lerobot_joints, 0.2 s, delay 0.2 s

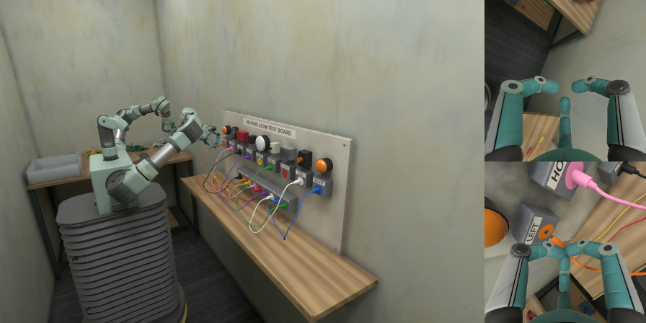R joints 124 4 -95 83 -126 101 48, 579 57 244, 63 0 -78, -78 -1 -63, 1, tips 0 -7 129, 10 3 133, -8 3 133. L joints 156 57 -127 104 -142 136 39, 438 479 284, 29 51 -81, 40 70 58, 23, tips 0 19 133, 16 -10 132, -17 -10 133. Torso joints 215. Base. Camera -4 -1348 640, 45 84 -31, 88 -48 -4
{"right_j1.pos": 124.0, "right_j2.pos": 4.0, "right_j3.pos": -94.9, "right_j4.pos": 83.2, "right_j5.pos": -125.8, "right_j6.pos": 101.1, "right_j7.pos": 48.0, "right_grip.pos": 1, "right_thumb_x.pos": 0.0, "right_thumb_y.pos": -7.3, "right_thumb_z.pos": 129.4, "right_index_x.pos": 9.5, "right_index_y.pos": 3.0, "right_index_z.pos": 132.7, "right_middle_x.pos": -7.9, "right_middle_y.pos": 3.2, "right_middle_z.pos": 132.7, "left_j1.pos": 156.3, "left_j2.pos": 56.9, "left_j3.pos": -127.2, "left_j4.pos": 104.0, "left_j5.pos": -142.0, "left_j6.pos": 135.9, "left_j7.pos": 39.0, "left_grip.pos": 16, "left_thumb_x.pos": 0.0, "left_thumb_y.pos": 19.3, "left_thumb_z.pos": 132.6, "left_index_x.pos": 16.2, "left_index_y.pos": -9.9, "left_index_z.pos": 132.4, "left_middle_x.pos": -16.9, "left_middle_y.pos": -9.9, "left_middle_z.pos": 132.9, "t1.pos": 215.3, "forward.pos": 0.0, "left.pos": 0.0, "turn_left.pos": 0.0}

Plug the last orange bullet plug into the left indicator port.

{"right_j1.pos": 123.2, "right_j2.pos": 3.3, "right_j3.pos": -95.3, "right_j4.pos": 80.2, "right_j5.pos": -125.8, "right_j6.pos": 100.1, "right_j7.pos": 46.4, "right_grip.pos": 0, "right_thumb_x.pos": 0.0, "right_thumb_y.pos": -3.3, "right_thumb_z.pos": 127.2, "right_index_x.pos": -2.3, "right_index_y.pos": -0.9, "right_index_z.pos": 124.2, "right_middle_x.pos": 3.6, "right_middle_y.pos": -2.4, "right_middle_z.pos": 123.6, "left_j1.pos": 156.3, "left_j2.pos": 56.9, "left_j3.pos": -127.2, "left_j4.pos": 104.0, "left_j5.pos": -142.0, "left_j6.pos": 135.9, "left_j7.pos": 39.0, "left_grip.pos": 16, "left_thumb_x.pos": 0.0, "left_thumb_y.pos": 19.9, "left_thumb_z.pos": 132.7, "left_index_x.pos": 16.0, "left_index_y.pos": -9.9, "left_index_z.pos": 132.5, "left_middle_x.pos": -16.8, "left_middle_y.pos": -10.3, "left_middle_z.pos": 132.8, "t1.pos": 215.3, "forward.pos": 0.2, "left.pos": 0.0, "turn_left.pos": 0.0}
